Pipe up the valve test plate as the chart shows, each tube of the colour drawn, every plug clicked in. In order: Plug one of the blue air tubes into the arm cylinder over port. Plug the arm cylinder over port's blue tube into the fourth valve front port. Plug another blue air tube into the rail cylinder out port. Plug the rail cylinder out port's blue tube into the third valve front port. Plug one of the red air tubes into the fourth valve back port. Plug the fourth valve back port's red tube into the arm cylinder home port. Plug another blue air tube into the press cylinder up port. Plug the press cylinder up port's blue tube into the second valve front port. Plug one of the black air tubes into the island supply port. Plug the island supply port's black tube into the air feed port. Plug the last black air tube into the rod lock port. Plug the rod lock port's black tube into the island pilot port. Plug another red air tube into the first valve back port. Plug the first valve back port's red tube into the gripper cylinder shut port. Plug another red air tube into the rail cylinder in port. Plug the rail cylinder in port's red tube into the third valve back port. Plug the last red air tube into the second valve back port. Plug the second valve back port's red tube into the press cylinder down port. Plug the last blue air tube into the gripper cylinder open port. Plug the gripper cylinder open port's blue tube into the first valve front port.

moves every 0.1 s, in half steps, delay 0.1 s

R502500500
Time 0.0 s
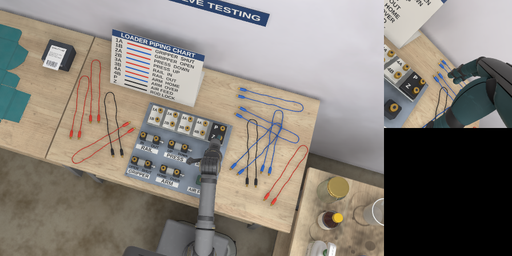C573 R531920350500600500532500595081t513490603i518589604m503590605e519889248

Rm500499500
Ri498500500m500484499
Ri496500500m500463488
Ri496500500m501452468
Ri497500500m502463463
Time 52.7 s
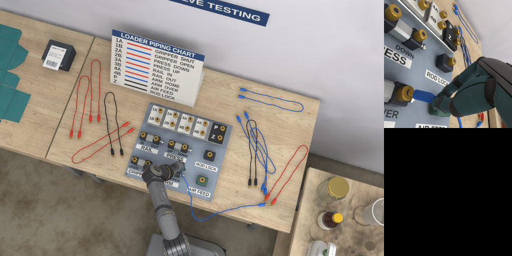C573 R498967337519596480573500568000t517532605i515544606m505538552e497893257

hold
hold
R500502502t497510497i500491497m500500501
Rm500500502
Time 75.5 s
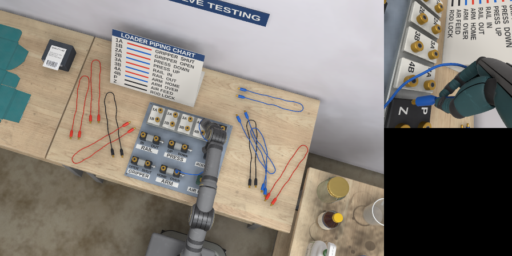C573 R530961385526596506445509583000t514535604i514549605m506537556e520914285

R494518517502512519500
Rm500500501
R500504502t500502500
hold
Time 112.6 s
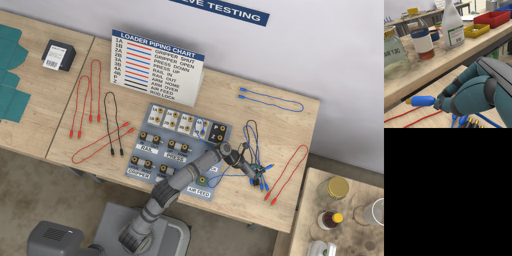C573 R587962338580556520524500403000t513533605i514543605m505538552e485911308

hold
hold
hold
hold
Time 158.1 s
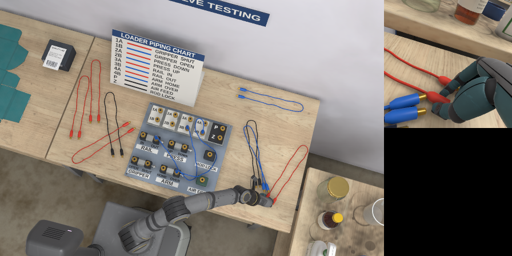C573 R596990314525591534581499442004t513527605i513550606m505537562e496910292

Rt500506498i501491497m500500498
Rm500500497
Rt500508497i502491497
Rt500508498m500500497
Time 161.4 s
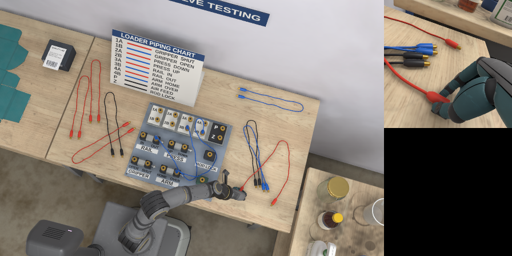C573 R566990321523591536584500445004t514527604i514549606m505537556e477898294

hold
Rt500504499i500496499
R500502502t500501500i500499500m500500501
Rt500499500i500501500m500500501
Rt500498500i500502500
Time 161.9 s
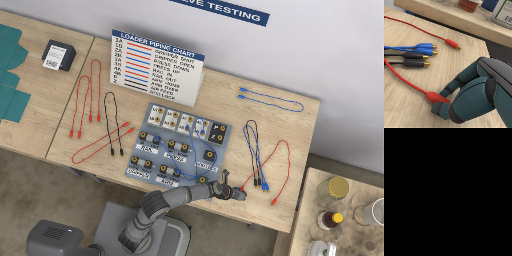C573 R566990321523591536584500445004t513526605i513549606m505537556e477898294

Rt500498500i500503500
Rt500497500i500503500
R502502500t500494500i500508500m500500501
Rt499494500i499509500m500500502
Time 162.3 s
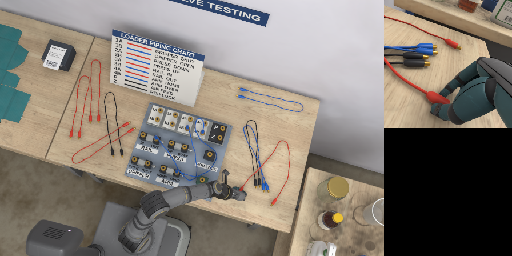C573 R566990321523591536584500445007t514525605i514551606m505537556e477898294

Rt499494500m500501503
Rt498495500i498506500m500500502
Rm500500502
Rt499500500i499503500m500499503
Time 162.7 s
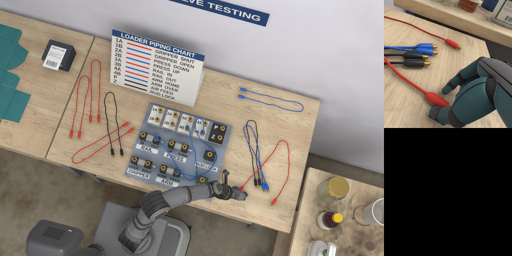C573 R566990321523591536584500445016t513519604i513557605m505538559e477898294

Rt499504500i500498500
R500500500t500509499i501493499m500499500
R500490500502500499500i501492499m500500497
R500468500507500496500t500508499
R498440500513498491500t500497501i500503501m500500502
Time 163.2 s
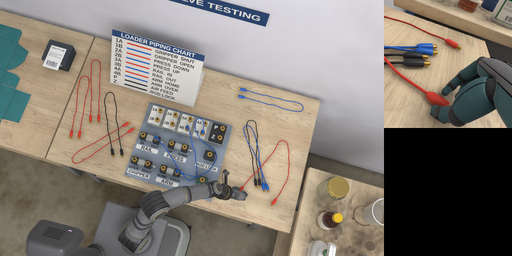C573 R566990321523591536584500445008t513524604i513553605m506536560e477898294

R496410499519490488500i499505501
R489402502520478486500t499497501i499502501
R482416508515458487500t500504499i500496499m500500501
R474444514507440489500t500502500i500499500
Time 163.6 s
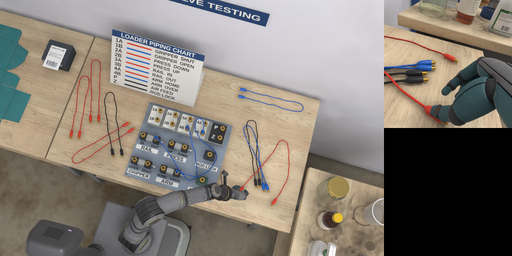C573 R566981321526587543585500448010t513523605i513556605m506536562e471894287

R466470521498428491500t500503500i500498500
R461488524494424492500t500505499i500496499m500500499
R457496527492424492500t500501500i500500501m499500500
R454500528493426494500t500499500i500500501
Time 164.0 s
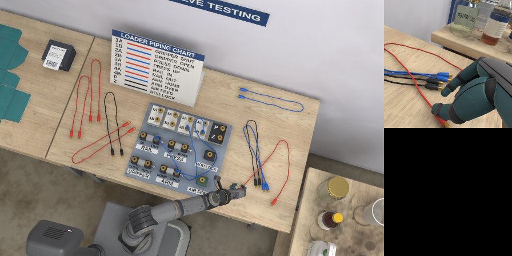C573 R562971324516584553597496477006t513526604i513553605m506536562e467891280

R456500529493430494500i500501501m500500501
R461500528493438494500
R468500523495450497500
R475500517497464497500
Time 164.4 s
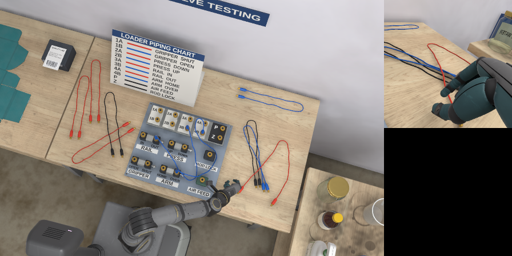C573 R554971328498586552598492517006t513526604i513553606m505536562e468891279

R486500509498478500500
hold
hold
R502500500500500500500
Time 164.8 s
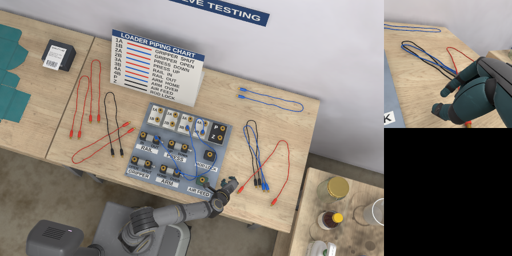C573 R550971330489587548592491537006t513526604i513552606m505536562e468891280

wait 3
R500500502
B500498500
B500490500
B500477500
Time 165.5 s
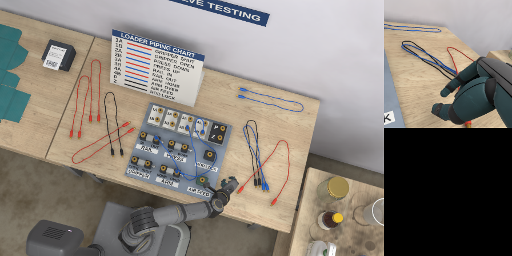C573 R550971330489587548592491537006t513526604i513552606m505536562e469891280

B500463500
B500450500
B500441499
B500435499
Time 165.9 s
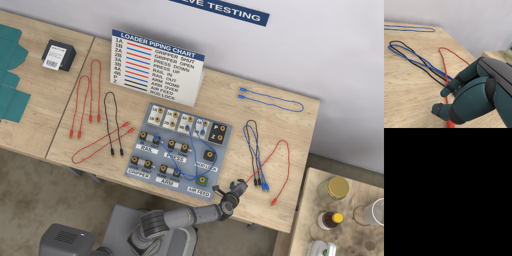C573 R562971327489587548592491537006t513526604i513552606m505536562e481891276

B500433499
B500433500
B500437500
B500444500
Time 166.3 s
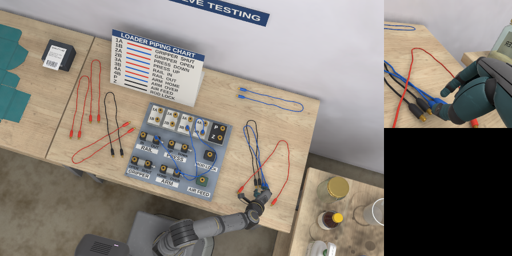C573 R587971319489587548592491537006t513526604i513552606m505536562e506891268

B500454500
R498498501 B500466500
B500480500
hold
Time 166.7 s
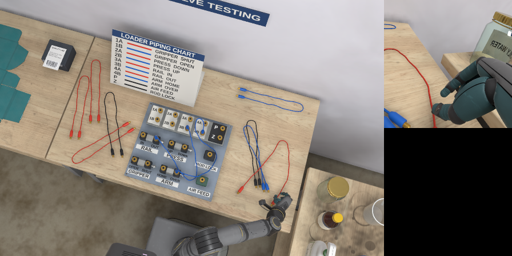C573 R605971313489587548592491537006t513526604i513552606m505536562e525891262

hold
hold
hold
hold
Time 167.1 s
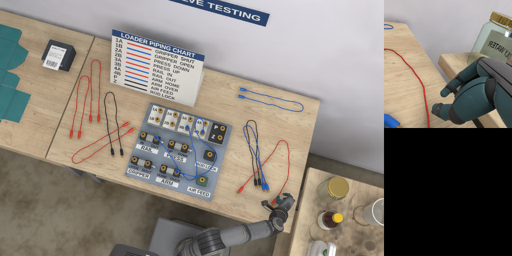C573 R607971312489587548592491537006t513526604i513552606m505536562e526891262

B502497500
B510489500
B522477500
B532466500
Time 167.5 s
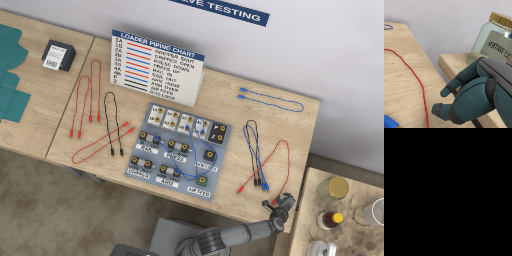C573 R609971313489587548592491537006t513526604i513552606m505536562e528891262

B536461500
B533463500
B526471500
B514484500
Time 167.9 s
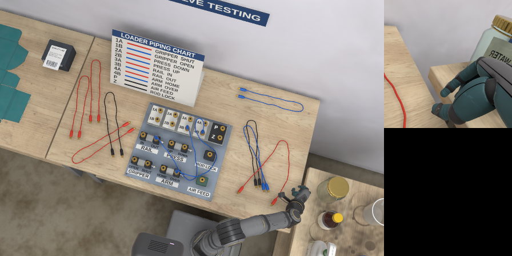C573 R627971322489587548592491537006t513526604i513552606m505536562e545891271

hold
hold
hold
hold
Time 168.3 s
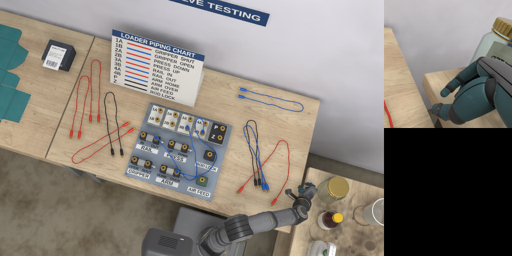C573 R631971324489587548592491537006t513526604i513552606m505536562e550891273

hold
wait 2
R496500507500496500500
R485502529498480500500
R462508563494454501500
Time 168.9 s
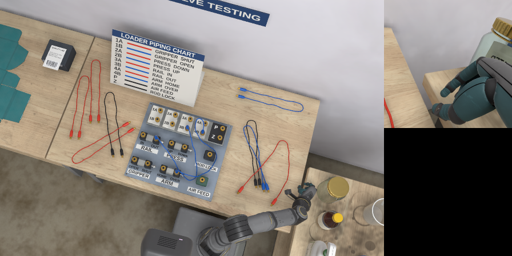C573 R631971324489587548592491537006t513526604i513552606m505536562e550891273

R429516600491422502500
R388528623488392505500e545524546
R347536626488364514500e555534552
R317540602487346521500e565544557
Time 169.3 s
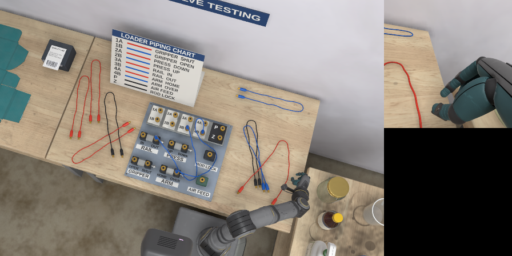C573 R622973336473589538574494567006t513526604i513552606m505536562e554893278

R306536565486336532500e570554562
R316524522484334539500e570562562
R346508482483342543500e569568558
R385492456483356543500e564570550
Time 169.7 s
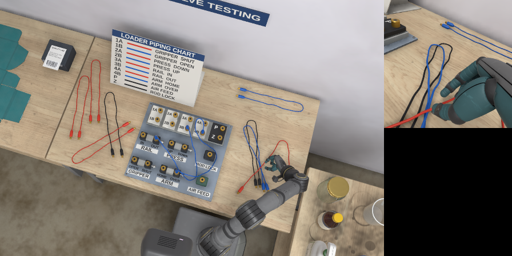C573 R591979348446584493497506600006t513526604i513552606m505536562e564901287

R429482444486378542500e554566540
R464476446487402536500e546560532
R488476456489426528500e535550525
R497482470491452519500e523534516
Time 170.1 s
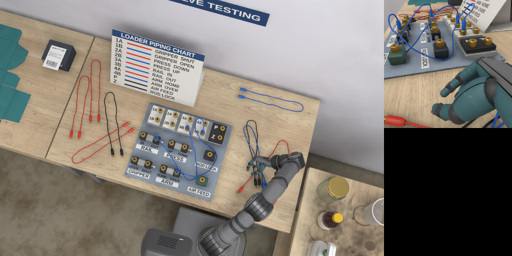C573 R576977339451569447430504571006t513526604i513552606m505536562e573911294

R500490484495474511500
R499496494497490505500
hold
hold
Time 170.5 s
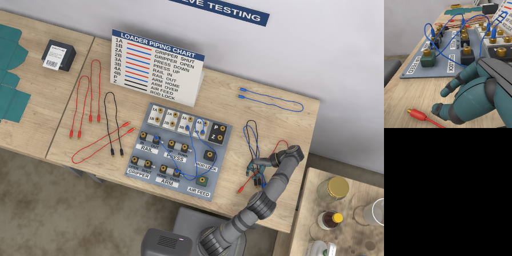C573 R576975335458563435416500555006t513526604i513552606m505536562e576915296

hold
R500532500
R500558500
R500560500
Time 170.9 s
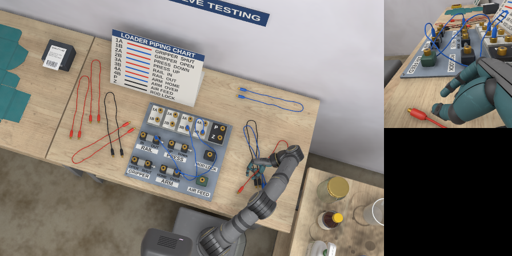C573 R576977335458563435416500554006t513526604i513552606m505536562e576916296

R502538500
hold
hold
hold
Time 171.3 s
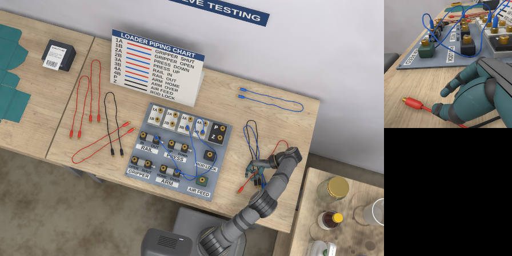C573 R576983335458563435416500555006t513526604i513552606m505536562e578919298

hold
R492508490500506500500
R485518478500510500500
R477534466500516500500
R476542461500518500500
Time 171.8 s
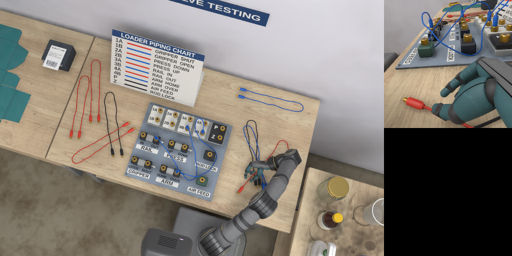C573 R575985333456563436418500557006t513526604i513552606m505536562e578918297

R479540468500514500500
R486532480
hold
hold
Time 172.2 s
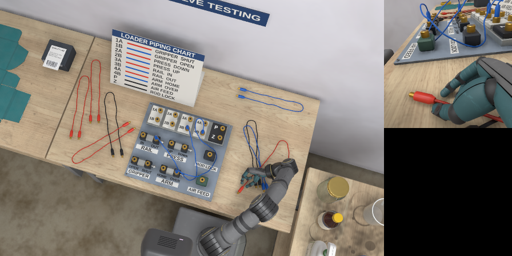C573 R571991329451563439422500563006t513526604i513552606m505536562e578915294

R499504498
Rt499505500i500494500
hold
R500504498i500493500
Rt499505500i501492499
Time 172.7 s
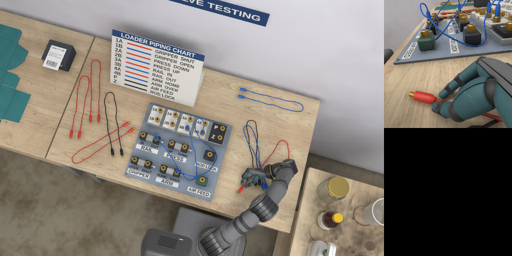C573 R571991329451563440422500563001t514529605i513549606m505536562e578915294

Rt499505500i501491498
Ri501491497
Rt499505500i501493498
Rt499503499
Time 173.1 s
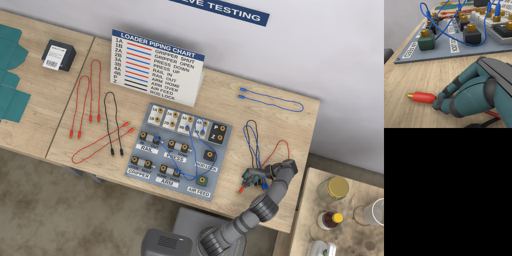C573 R571991328451563440422500563000t514532605i514545606m505536562e578915294

Rt499507497i502489496m500500498
Rt499511496i502485495m500500497
hold
Rm500500497
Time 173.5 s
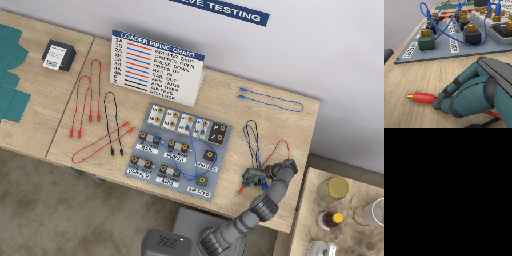C573 R571991328451563439422500563000t514532605i514545606m505536560e578915294

Rm500500497
hold
Rm500500497
hold
R500500500m500500497
R500480500
R500452500
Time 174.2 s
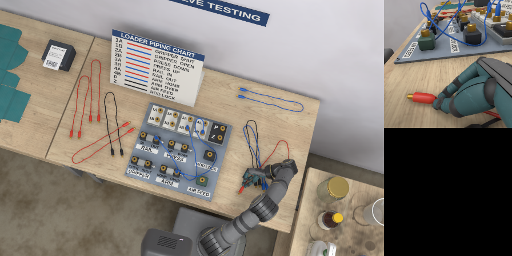C573 R571991328451563439422500563000t514532605i514545606m506536555e578915294

R500416500t499510497i502488496m500501499
R500388500502500499500t499507498i502490497
R497366505507500496500t499506498i502491497m500501501
R491356512513500491500t499508498i502490497
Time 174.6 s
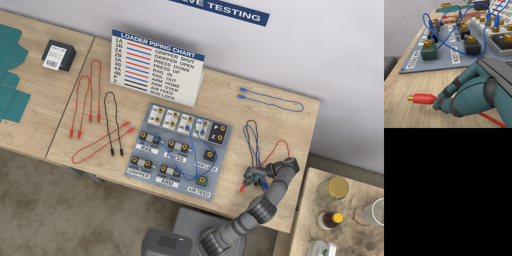C573 R571981328451563440422500563000t514532605i514545606m506537554e575910291

R475358535523498483500t499509497i502489496
R459370560533496475500i501488496
R444396587540494469500t498510496i501487495m500500499
R433424607543494467500t499511496i502486495
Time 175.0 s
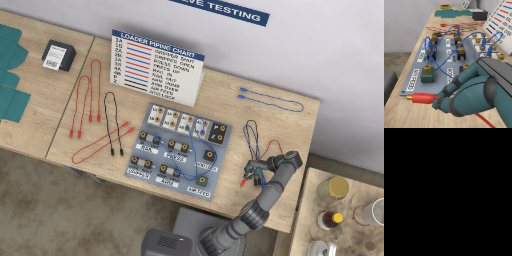C573 R568959333457573447422500562000t515532605i515545606m506538555e565900285

R426450620542494469500m500500498
R422470627540494470500i502486495
R419484631540494470500
R419492633542496471500
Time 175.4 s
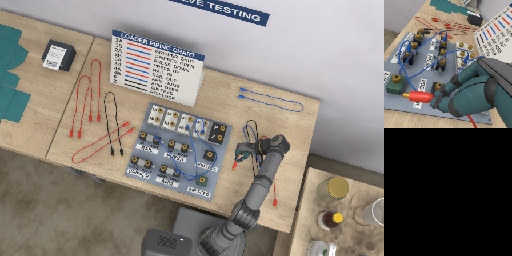C573 R558949351474590464420500559000t518531605i520544606m506538553e557897286

R419496633542496471500
R419498631543496473500
R419500631544496471500
R421502631544496471500
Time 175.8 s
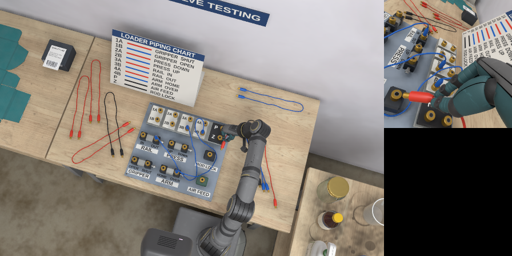C573 R545948373490598485418501557000t518531605i520544606m506538553e553898292

R422508629549494468500
R426520620553494467500
R444552589546494472500
R467580554532496479500
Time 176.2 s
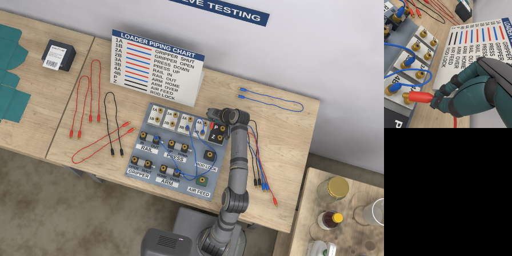C573 R533949394507599510416500554000t518531605i520543606m506538553e549902300

R488592524
R498582508507500496500
R501554502t496511497i496489496
Rt496508498i496492497m500500501
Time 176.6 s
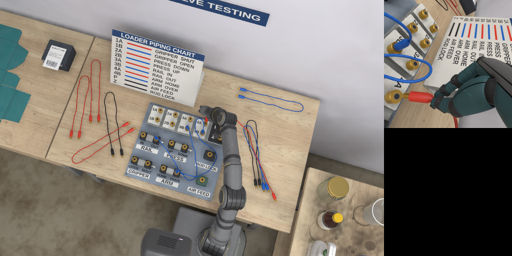C573 R529961402515596524415500553000t518531605i520543606m506538553e548903302

Rt496507498i497493497m500500502
Rm500499503
hold
Rm500500502
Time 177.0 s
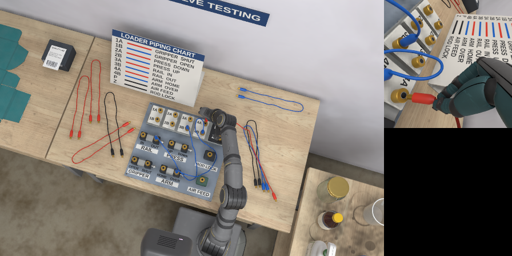C573 R529965402515596524415500553000t514531605i515544606m506537555e548903302

hold
Rm500500501
hold
hold
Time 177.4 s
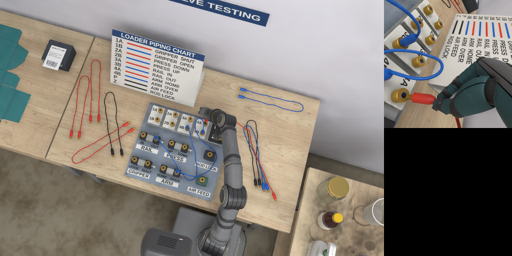C573 R529965402515596524415500553000t514531605i515544606m506537556e548903302

R499502498
R497506497
R497508497
R498510500
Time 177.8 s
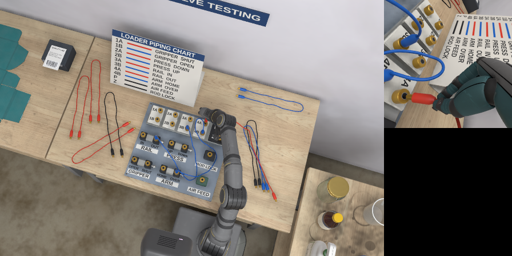C573 R528965402515596524415500553000t514531605i515544606m506537557e548903302

R500510500
R500510500
R500508498
hold
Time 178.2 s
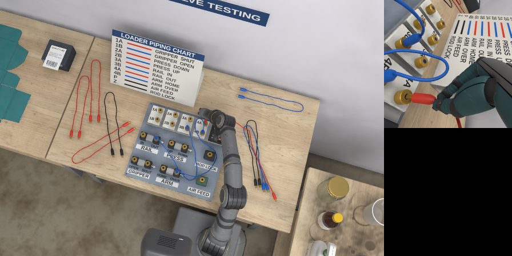C573 R528967402515596524415500553000t514531605i515544606m506537557e548904303

hold
R502502499
R501502494
R500500490
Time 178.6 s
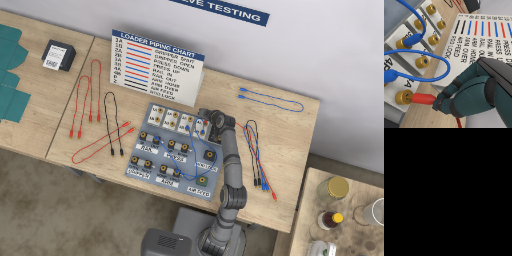C573 R528967401515596524415500553000t514531605i514544606m506537557e548904303

R498500483
R496500481i501492497
R496502481500500500500t499508497i501491497
R498504483498500501500m500500499
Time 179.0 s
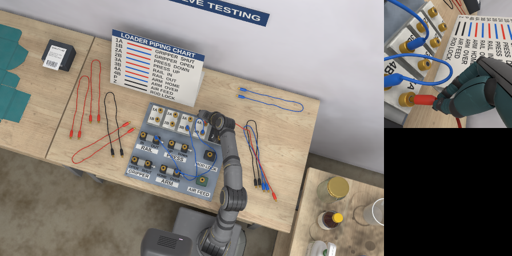C573 R527967399515596524415500553000t514531605i514544606m506537557e548902301

R500506492481500512500
R504506499464500522500
R505506503464500522500
hold
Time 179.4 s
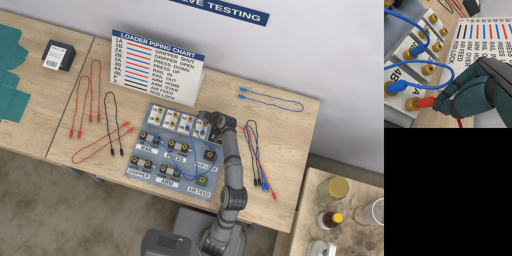C573 R527967398509599514415500553000t514531605i514543605m506537556e549903302

hold
hold
hold
hold
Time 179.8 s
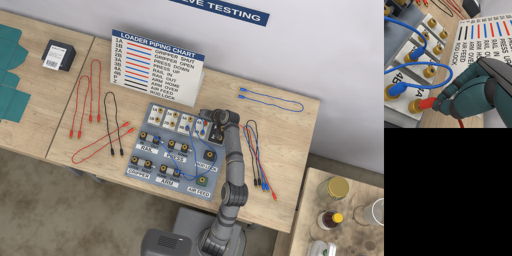C573 R527967398505600508415500553000t514531605i514543605m506537556e550906306

R502512499
R502518499
R502524499
R500526500
R500530500
